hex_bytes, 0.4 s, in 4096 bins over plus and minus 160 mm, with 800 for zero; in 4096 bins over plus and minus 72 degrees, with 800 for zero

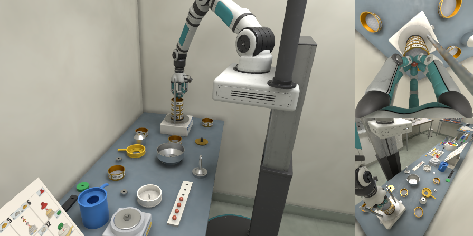R 16 507 1492, 0 100 0, -97 0 23, 14, tips 0 -13 147, 14 -4 147, 9 13 147, -9 12 147, -13 -4 147. Base. Camera 749, 0 41 91, 100 -1 0

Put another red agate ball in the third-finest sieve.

7FC85E939800800800FF1800800800800800800800800800800800800800800800800800800
